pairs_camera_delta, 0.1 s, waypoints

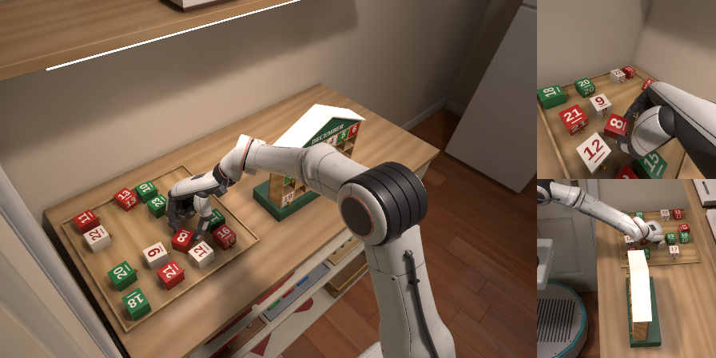R -224 141 984, -17 89 43, -94 -28 20, 20, tips 21 37 176, 22 95 178, 9 61 100, -14 57 90, -30 57 80. Base. Camera 852, 6 -71 -71

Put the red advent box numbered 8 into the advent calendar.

position x=+6 y=-27 z=-28 grip=-15 thumb thumb_x=+2 thumb_y=+26 thumb_z=-8 index index_x=+3 index_y=-25 index_z=-8 middle middle_x=+0 middle_y=+0 middle_z=-7 ring ring_x=+0 ring_y=+1 ring_z=-7 little little_x=+0 little_y=+1 little_z=-5
